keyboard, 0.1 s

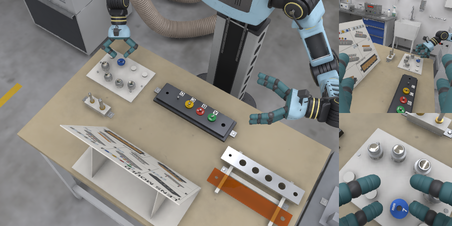R -187 1127 869, 0 74 -67, -100 1 0, 30, tips 19 -23 109, 19 23 109, -19 23 109, -19 -23 109. L 262 882 537, -95 13 28, 26 -14 96, 112, tips 19 66 131, 19 -66 131, -19 -66 131, -19 66 131. Base. Camera 1201, 0 87 49, 100 -1 0

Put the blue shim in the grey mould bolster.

-
